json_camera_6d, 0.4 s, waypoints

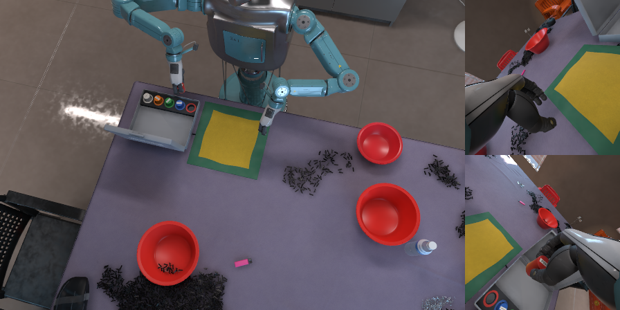R -220 -296 1628, 5 31 95, -11 95 -30, 25, tips 16 26 124, 21 64 125, 5 67 125. L 152 -136 1739, 5 31 95, 43 -87 26, 41, tips 15 -19 124, 21 -75 125, 4 -75 125. Base. Camera 1800, -5 -31 -95
{"right": {"position": [-0.220, -0.296, 1.628], "rotation": [0.993, 0.091, -0.078, -0.111, 0.948, -0.299], "gripper": 0.025, "thumb": [0.016, 0.026, 0.124], "index": [0.021, 0.064, 0.125], "middle": [0.005, 0.067, 0.125]}, "left": {"position": [0.152, -0.136, 1.739], "rotation": [-0.903, -0.393, 0.173, 0.427, -0.867, 0.259], "gripper": 0.041, "thumb": [0.015, -0.019, 0.124], "index": [0.021, -0.075, 0.125], "middle": [0.004, -0.075, 0.125]}, "base": [0.000, 0.000, 0.000]}

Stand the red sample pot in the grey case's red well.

{"right": {"position": [-0.216, -0.286, 1.749], "rotation": [0.997, -0.075, -0.029, 0.062, 0.948, -0.314], "gripper": 0.010, "thumb": [0.019, 0.048, 0.118], "index": [0.020, 0.051, 0.121], "middle": [0.005, 0.059, 0.122]}, "left": {"position": [0.152, -0.136, 1.739], "rotation": [-0.903, -0.393, 0.174, 0.427, -0.867, 0.259], "gripper": 0.042, "thumb": [0.015, -0.018, 0.124], "index": [0.021, -0.075, 0.125], "middle": [0.004, -0.075, 0.125]}, "base": [0.000, 0.000, 0.000]}
